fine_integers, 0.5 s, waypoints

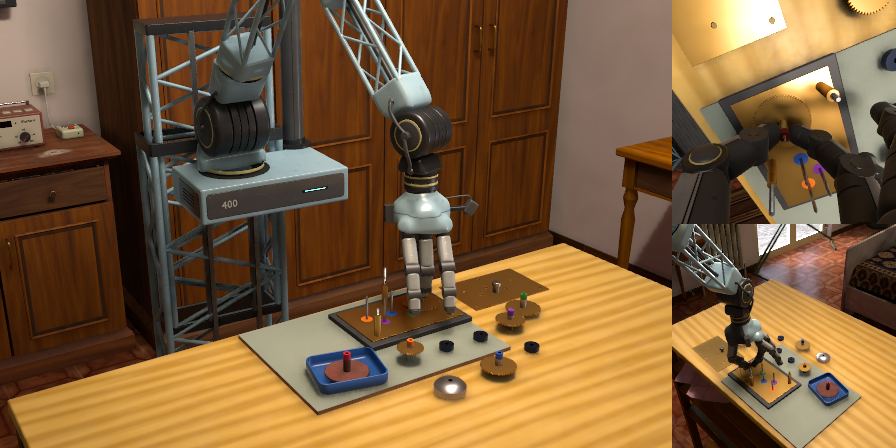R 638 132 61, 7 -2 -100, 93 -36 7, 5, tips 0 -15 176, 30 95 176, 0 13 178, -30 94 176. Camera 1800 -636 699, -83 43 -35, 46 89 -1
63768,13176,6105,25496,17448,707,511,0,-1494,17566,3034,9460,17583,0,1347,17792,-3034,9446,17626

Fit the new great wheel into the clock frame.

63779,13188,6090,25305,17723,728,722,0,-1593,17566,3034,9477,17564,0,1466,17805,-3034,9454,17619
